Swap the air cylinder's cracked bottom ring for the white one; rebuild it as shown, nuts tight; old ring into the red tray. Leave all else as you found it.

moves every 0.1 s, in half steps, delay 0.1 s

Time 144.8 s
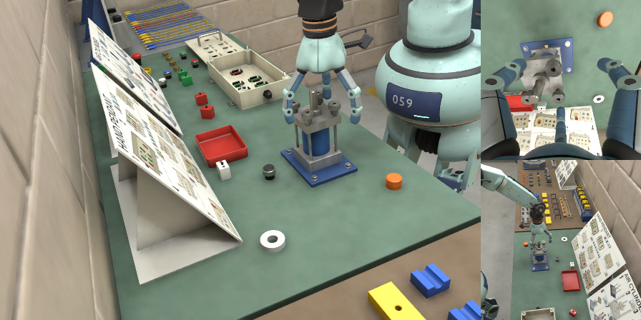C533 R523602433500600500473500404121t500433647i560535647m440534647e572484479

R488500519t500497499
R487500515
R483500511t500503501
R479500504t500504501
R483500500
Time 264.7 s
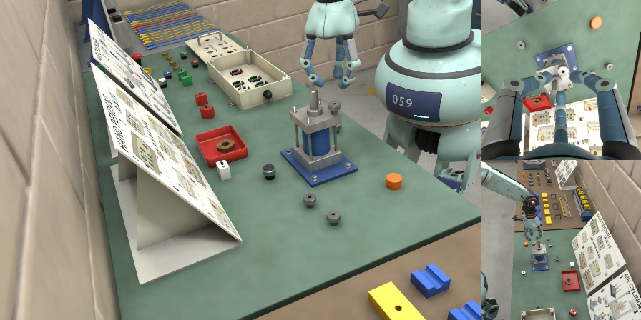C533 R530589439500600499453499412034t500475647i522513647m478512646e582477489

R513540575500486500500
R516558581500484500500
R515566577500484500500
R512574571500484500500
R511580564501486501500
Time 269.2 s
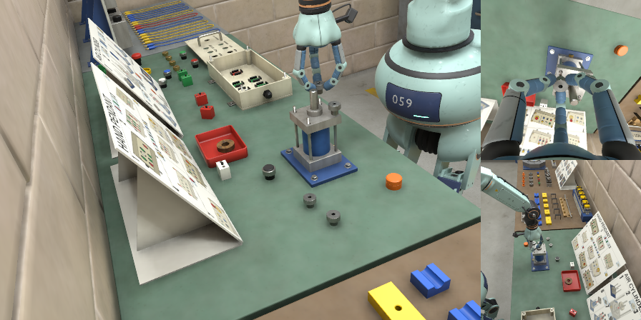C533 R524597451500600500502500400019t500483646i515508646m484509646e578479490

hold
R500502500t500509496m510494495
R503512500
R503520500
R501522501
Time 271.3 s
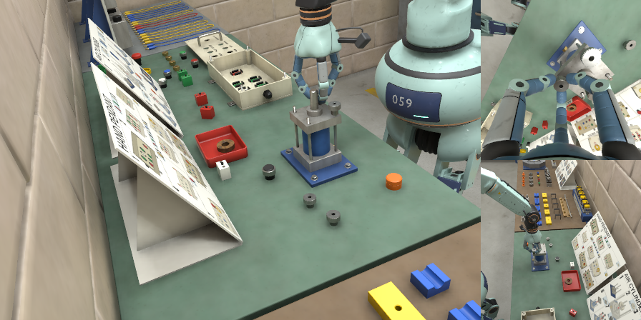C533 R524603451500600500415500447021t500482646i517509647m484511647e575480488

R500500500500396500500
R500500500500392500500t500498500i503502500m499501500
R500500500500394500500
R500500500500402500500t500504501i496498501m502498501
R500500500500440500500t500504500i496498500
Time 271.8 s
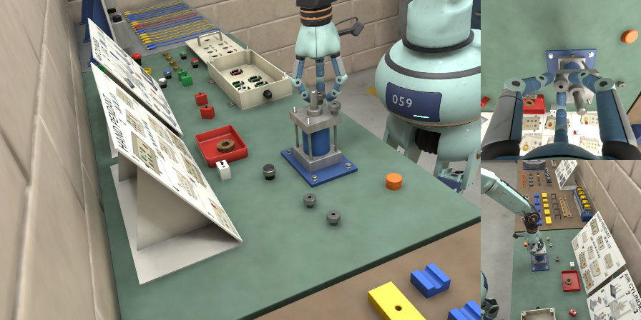C533 R524603451500600500490500400030t500478646i520511646m480512646e575480488

R500500500500476500500t500504500i495498499m503497500
Rt500505500i494497500m504497500
R500500500500506500500t500500501m501500500
R500500500500544500500t500502499i498499499m503498499
R500502500500586500500t500507496i492495494m510494495
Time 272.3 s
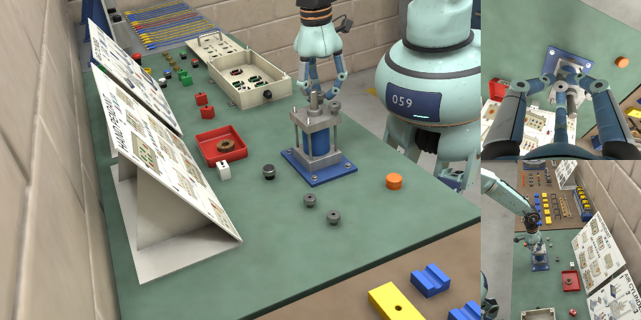C533 R524603451500600500516500401022t500482647i515509648m482511647e575480488

R499502499500606500500t500511494i486493491m515490492
R500500500500608500500t500512494i483492490m516489490
R500498500500606500500i484493491m515489491
R500498500500598500500t500509496i487495494m511492494
R500498500500564500500t500503499i496498498m504497498
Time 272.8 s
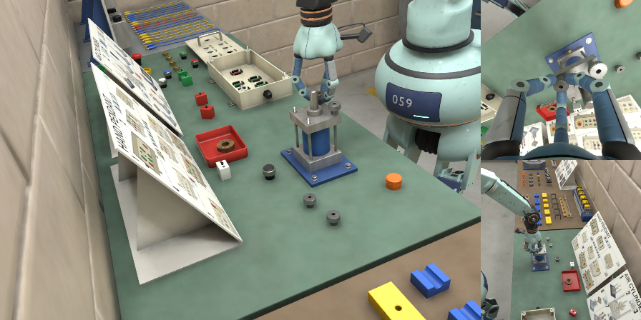C533 R524603451500600500432500427019t500483646i515507646m484511646e575480488

R501498501500516500500t500499500i501500500m499500500
R501500501500460500500t500497500i503502500m497501500
R500500500500416500500t500496500i503502500m496501500
R500500500500394500500
R500500500500392500500t500498500i502501500m499501500
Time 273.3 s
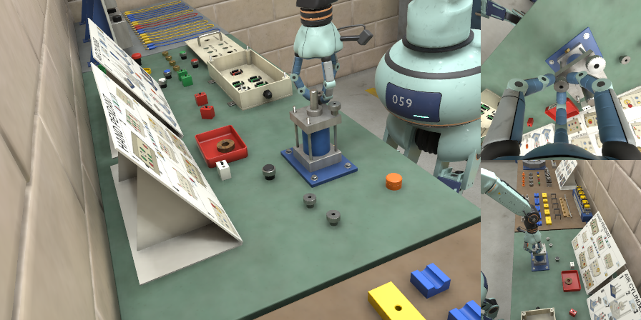C533 R524603451500600500435500424025t500480646i518509646m481512646e575480488

R500500500500392500500t500498500i501502500
R500500500500400500500t500504500i495499500m504497500
R500500500500436500500i496499500
R500500500500476500500i496498500
R500500500500496500500t500499500i496498500m500499500
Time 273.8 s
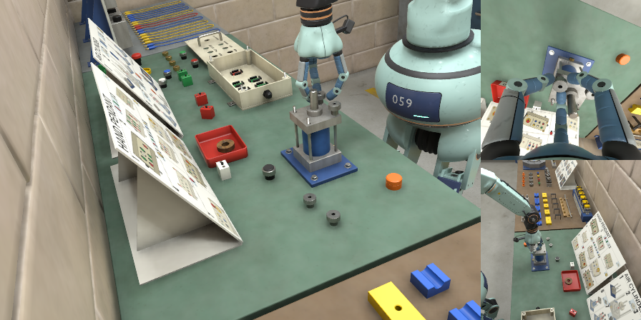C533 R524603451500600499516500401023t500481646i517509647m482511647e575480488

R500500500500506500500i496498500
R500500500500544500500t500503499i497499498m504498498
R500500500500586500500t500508497i492495495m510494495
R500500500500604500500t500511496i488494493m514492493
R500500500500608500500t500511496i486493493m514490493
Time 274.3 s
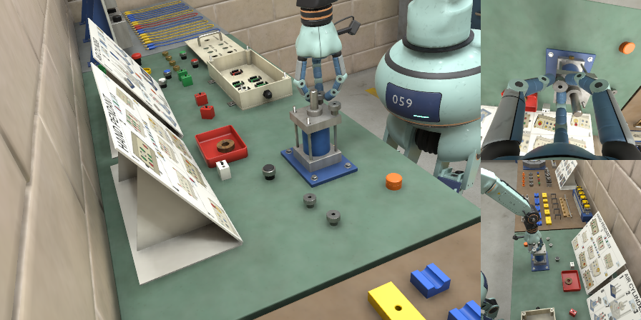C533 R524603451499600499486499401021t500482646i515508646m483511646e575480488

R500500500500606500500t500511495i485493492m515489492
R500500500500600500500t500511495i484492491
R499498501500562500500m515489491
R500498503500522500500
hold
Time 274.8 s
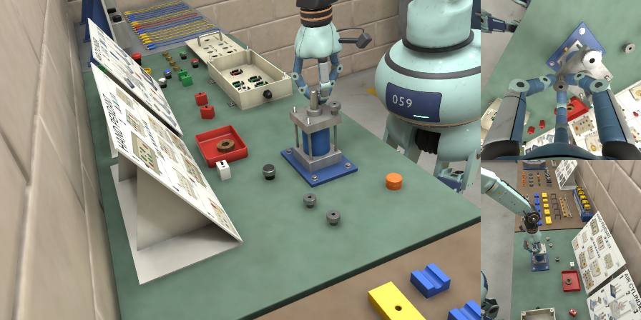C533 R524603451500600500415500447019t500483646i515507646m485511646e575480488

hold
Rt500509496i487495494m511491494
Rt500503499i495498498m504497498
Rt500499500i501500500m499501500
R501496501t500497500i503501500m497501500
R500474500t500495500i504502500m496502500
R500448500
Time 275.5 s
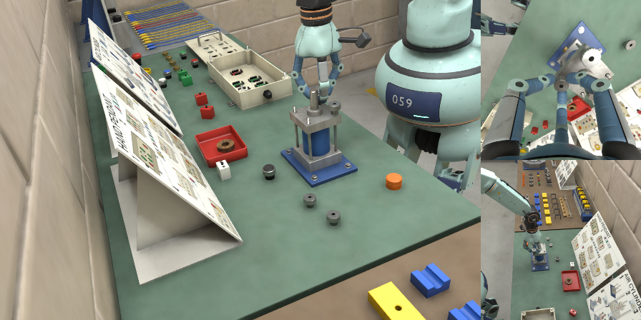C533 R524602451500600500414500448024t500481646i518509647m483512646e575480488

R499442499t500497500i503502500m498501500
R497448491t500497500i503503500m498500500
R490464466501496499500
R482482437501490499500t500498500m498499500
R476502416500488500500
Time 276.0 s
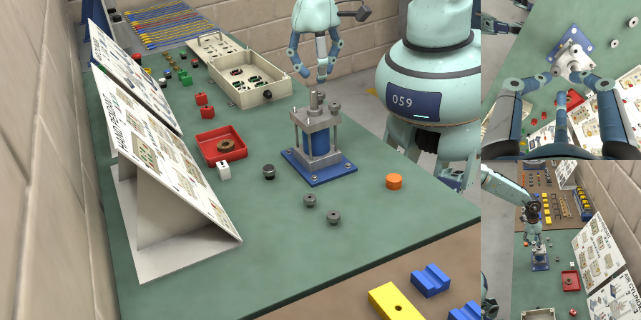C533 R523589446500600500416500446033t500476646i522512647m479513646e580477491

R472514403499486499500m499500500
R470528402499486499500
R472542406499486501500
R474552414499486501500
R478560424499488501500
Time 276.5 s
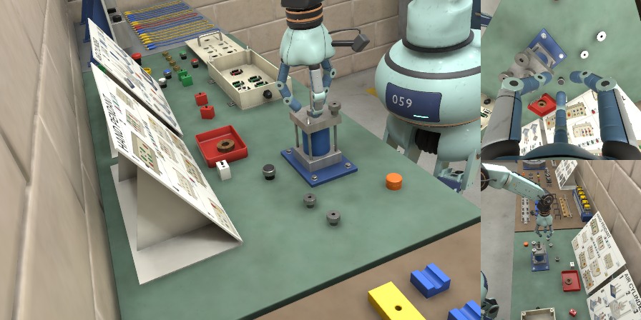C533 R516594423500600501422501437034t500475646i522512647m478513646e569487475

R482568437499490501500
R485576449499490501500
R488580464497492500500
R492582474497492500500
R498572486
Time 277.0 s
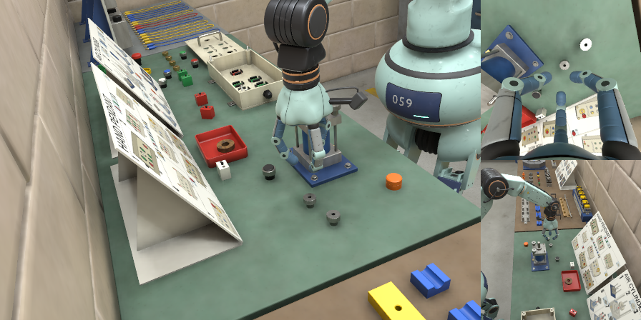C533 R511615407500600500429501429034t500475646i522512647m478513646e559502461

R500556494499498501500
R500530500
hold
hold
hold
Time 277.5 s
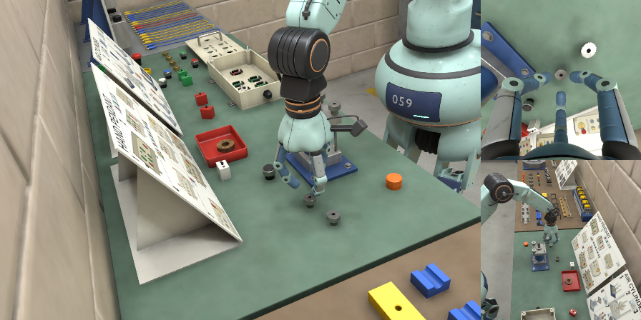C533 R511625405500600500431500428034t500475646i522512647m478513646e556509457

R499522499
R499542499
R499544499
R500530500t500504500i495498500m504498500
R501516501
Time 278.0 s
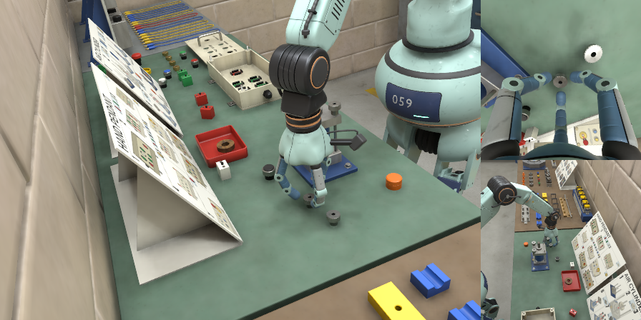C533 R510633405500600500431500428034t500475646i522512647m478513646e554512455

R500506500t500504500m504497500
Rt500504500i495497500m504497500
R500500500500498500500t500504500i496497500m504497500
Rt500504500i496497500m504498500
R500500500500500500500t500502499i497498498m503498498
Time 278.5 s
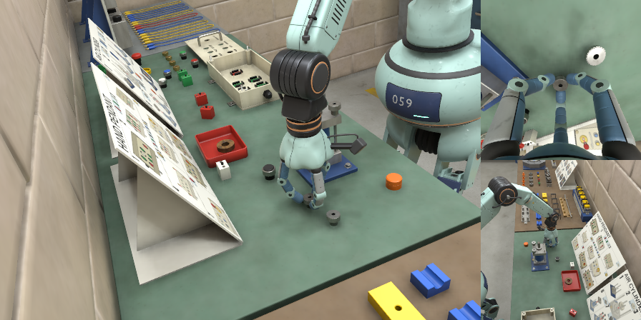C533 R511634405500600500431500427022t500481647i516509647m483510647e554513454

Rt500506497i491495495m509495495
Rt500511494i485491491m515492491
Rt500513494i484491491m516491491
hold
R500494500t500511495m515491492
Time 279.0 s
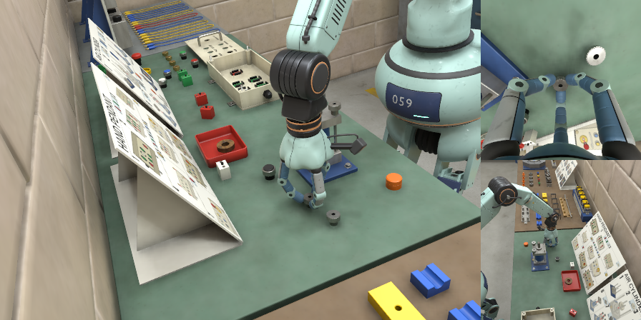C533 R511634405500600500431500428019t500482646i515508646m485509646e554514454

R500472503
R500444508500496500500
R499418520500494500500
R499408534500492500500
R499404548500490500500
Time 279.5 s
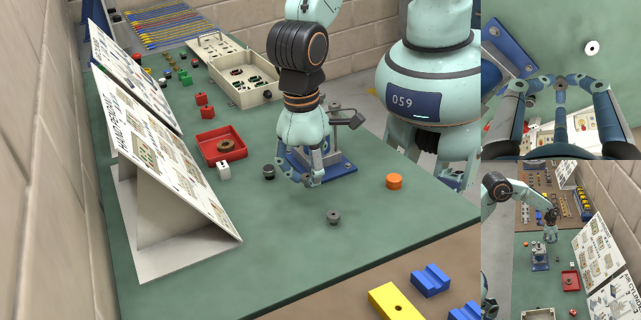C533 R510621408500600499433499426019t500482646i514509646m485509646e557507458

R500406561501488499500
R499414569501488499500
R498420576501486499500
R498426582501486499500
R497436588503486500500
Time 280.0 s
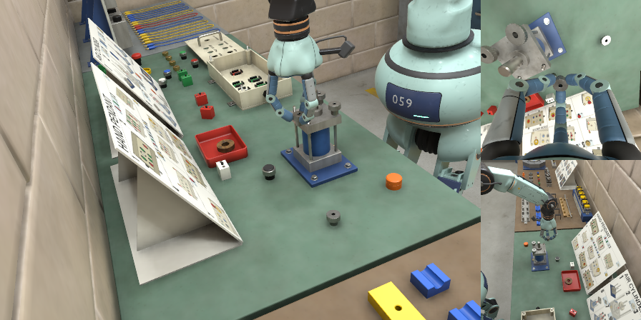C533 R510597426500600499443499418019t500482646i514509646m485509646e565490474

R499454586503486500500
R498474576500488500500
R497504552500492500500
R499528528501494499500
R500542508
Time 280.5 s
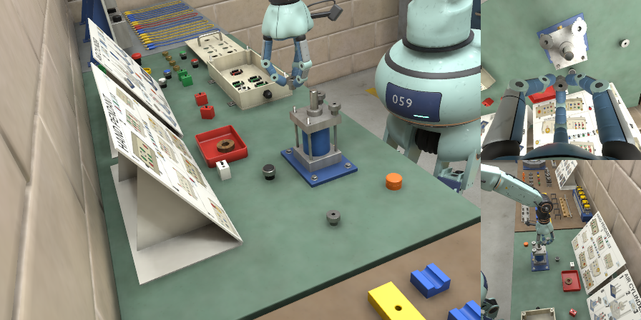C533 R510590445500600499451499413019t500482646i514509646m485509646e572482487

R499542501
R500528500
hold
hold
hold
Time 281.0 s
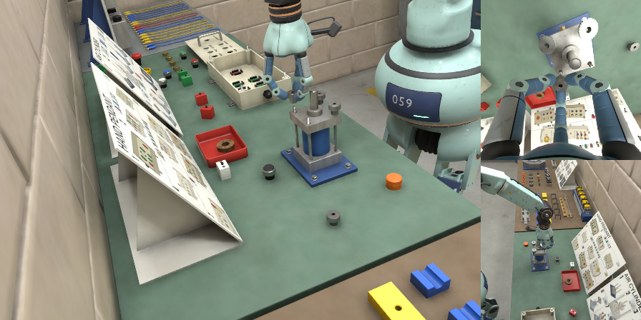C533 R510597446500600500452500412019t500482646i514509646m485509646e568484485

R500510500
R500522500
R500524500
R500520500
R500512500
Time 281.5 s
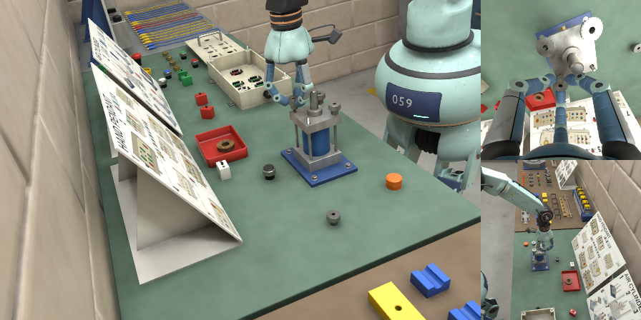C533 R510601446500600500452500412019t500482646i514509646m485509646e567485484

R500504500
hold
hold
R500500500500528500500
R500500500500558500500
R500500500501582501500
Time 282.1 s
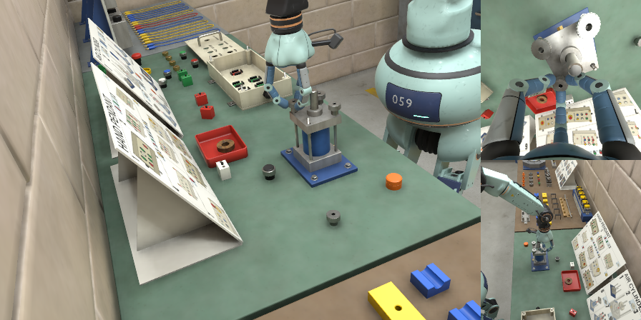C533 R510603446500600500440500420019t500482646i514508646m485509646e566485483

R500500500501598501500
R500500500500606500500
R501500501500600500500t500509496i488493494m511493495
R501500501500564500500t500503499i496498498m504498498
R500500500500518500500t500499500i501500500m499500500
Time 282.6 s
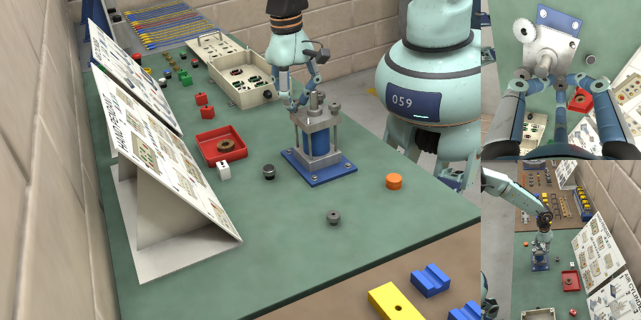C533 R510603446500600500400500493019t500482646i515508646m485509646e566485483

R500500500500462500500t500497500i502501500m497501500
R500500500500416500500t500496500i502501500m497501500
R500500500500396500500
R500500500500390500500t500499500
R500500500500392500500i502501500
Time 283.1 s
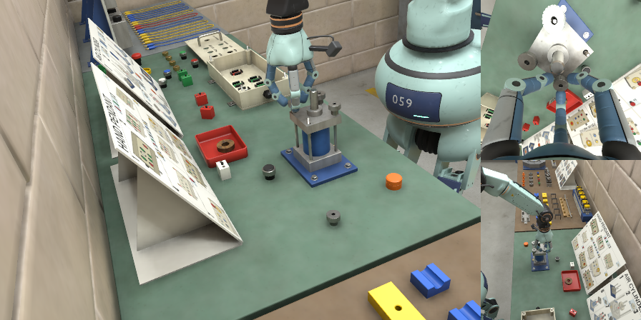C533 R510603446500600500420500440026t500478646i517510647m481511646e566485483

R500500500500400500500t500504500i496498500m504498500
R500500500500438500500
R500500500500478500500t500504501
Rt500499500i499499499m501500500
R500502500500506500500t500504498i493495496m507496497
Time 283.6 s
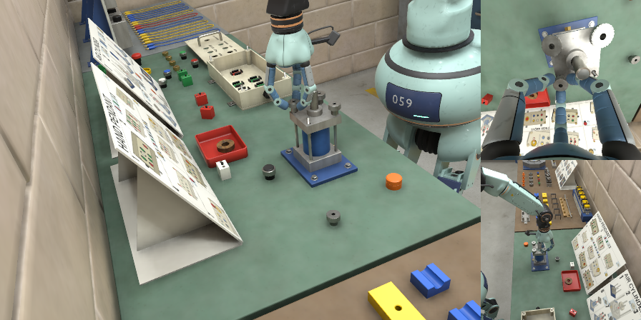C533 R510602446499600500466500406022t500481647i516510647m483509647e566485483

R500502500500544500500t500509495i487492492m513493493
R500500500500586500500t500513494i483490491m516491491
R500500500500604500500
R500500500500608500500t500511495i484492491
R500498500500610500500
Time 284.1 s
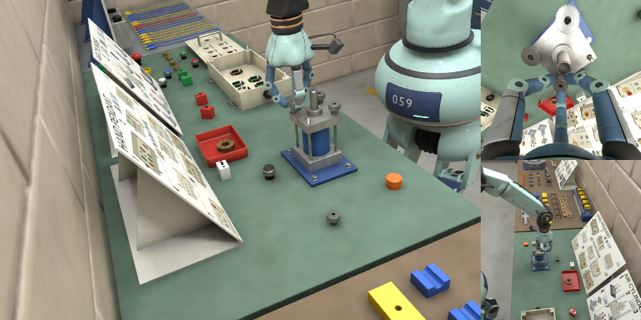C533 R510603446500600500418500443019t500482646i515508646m485509646e566485483

R501498501500600500500t500508496i488494494m511493494
R501500501500564500500t500503499i496498498m504497498
R500500500500518500500t500499500i501500500m499500500
R501500499500460500500t500497500i502501500m497501500
R501500499500416500500t500497500i502501500m497501500
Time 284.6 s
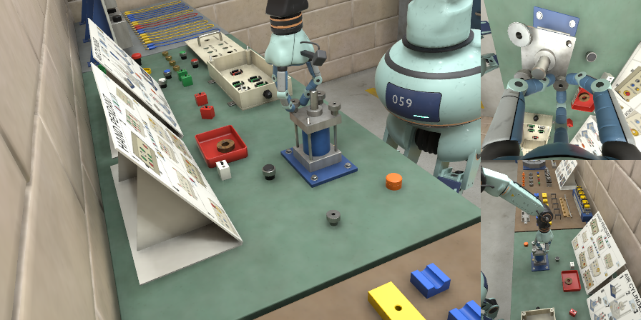C533 R510603446500600500400500492022t500481646i516509647m484510646e566485483

R500500500500396500500
R500500500500390500500m500501500
R500500500500392500500i502502500m499501500
R500500500500400500500t500503501i496498500m503498500
R500500500500438500500
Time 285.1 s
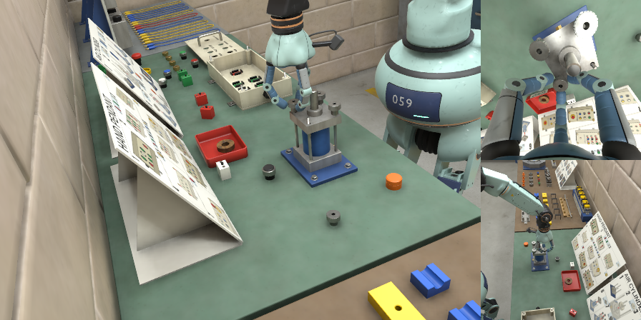C533 R510603446499600500449500414027t500478646i518510646m482511646e566485483

R500500500500476500500t500504500
Rt500501500i499500500m501500500
R500500500500506500500t500505497i493496496m507497497
R500500500500544500500t500510495i487492492m513493493
R500500500500586500500t500513494i484490490m516491491
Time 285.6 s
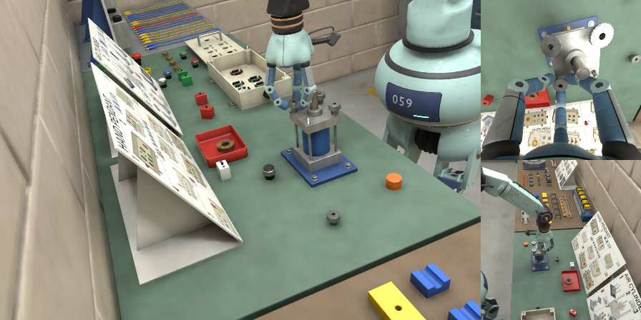C533 R510603446499600500461499408021t500481646i515509647m484510646e566485483

R500500500500606500500
R500498500500610500500i484492492
R500498500500608500500m514490492
R500498500500598500500i484493491
R500498500500564500500
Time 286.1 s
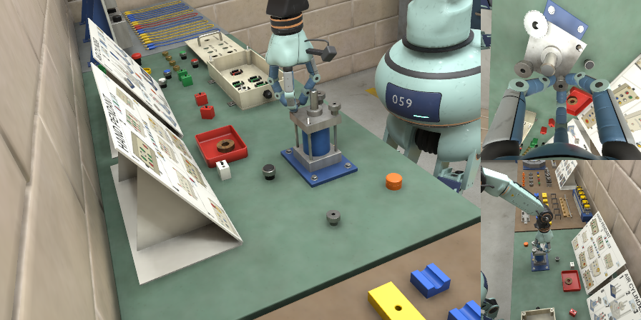C533 R510603446500600500402500479019t500482646i515508646m485510646e566485483

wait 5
R501496501
hold
hold
Rt500508496i488494494m511492494
Rt500503499i496498498m504497498
Rt500499500i501501500m499501500
R501492501t500497500i503502500m497502500
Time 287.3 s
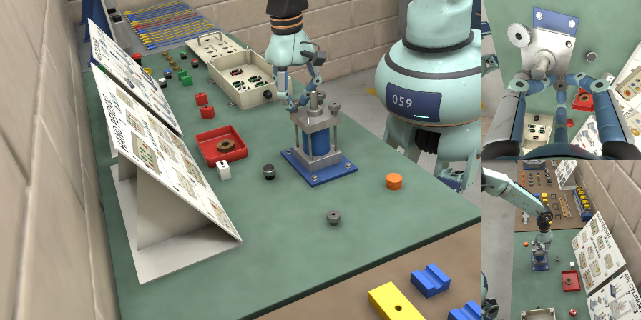C533 R510603446500600500400500497020t500482646i515508646m485510646e566485483

R500470500t500496500i503502500m496502500
R500448500
R500440497i503502500
R502446490t500497500i503502500m498501500
R505464468500496500500m498501500
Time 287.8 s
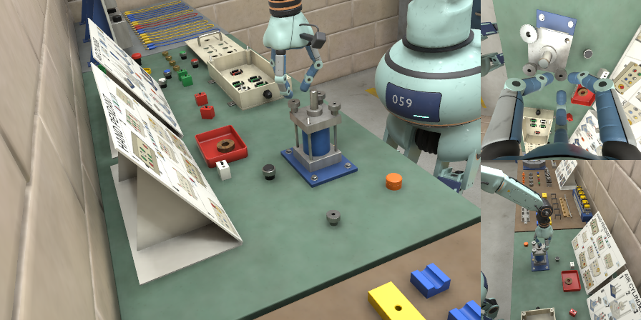C533 R510593446500600500400500498029t500478646i519511646m481512646e570482486

R512486442500492500500
R515510420500490500500t500499500i501501500
R517528404500488500500m499500500
R518540400499488499500
R517546404499488499500
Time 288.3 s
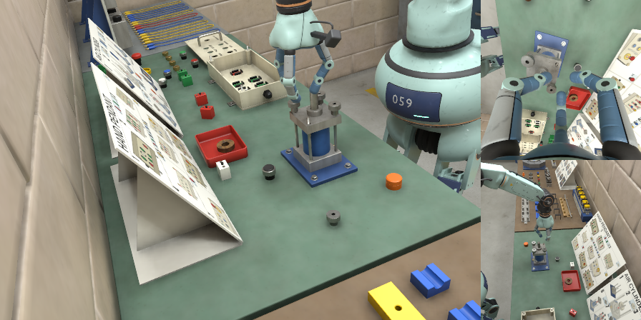C533 R513591429500600500400500490034t500475646i522513646m479513646e570485479

R515552406500488500500
R515558408499488501500
R517566413497488500500
R514570421497488500500
R512574434499488501500
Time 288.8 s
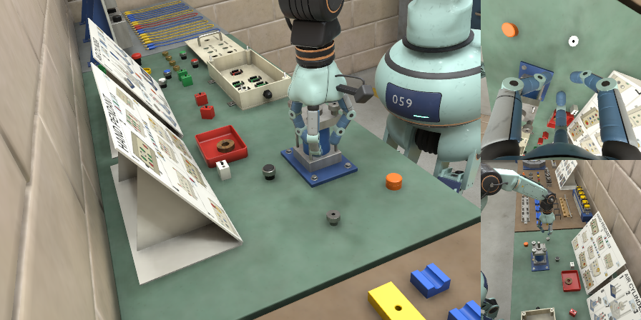C533 R517606403500600501402500479034t500475646i522513646m478513646e564498461

R510574449499492501500
R505564470497494500500
R502552487
R500528497
R500508500500500500500
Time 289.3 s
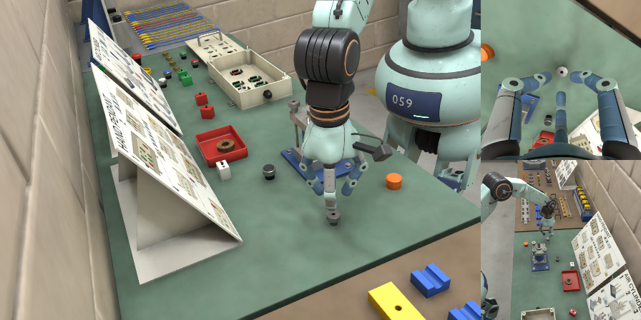C533 R519623392500600500404500472034t500475646i522513646m478513646e561512450

hold
hold
hold
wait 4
R499522499
R499542496
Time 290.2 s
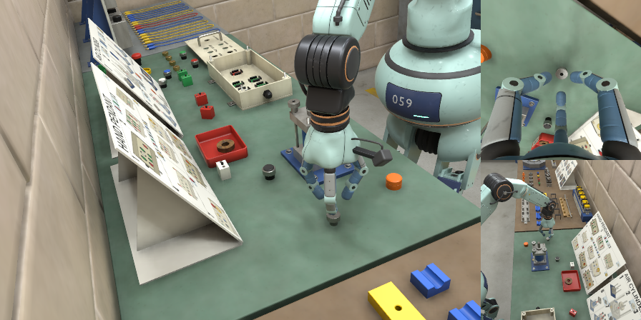C533 R519625392500600500404500472034t500475646i522513646m478513646e561512450

R500544497
R500534500t500504500i496498500m503498500
R501520501
R500506500t500504500i496498500m503498500
Rt500504500i496497500m503498500
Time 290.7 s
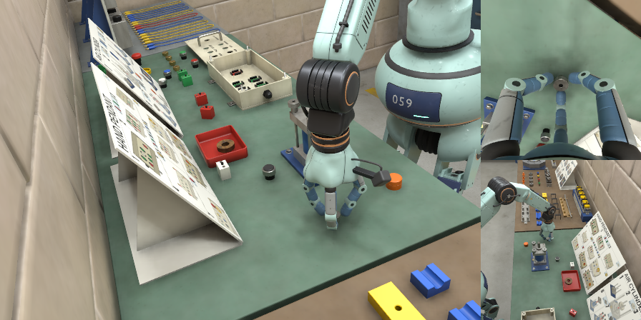C533 R519634391500600500404500472029t500478646i520512647m480512646e559517447

Rt500504500i496497500m503498500
Rt500504500i496497500m503498500
Rt500499500i499500500m499500500
Rt500504498i493496497m506496497
Rt500509496i488493493m512493494
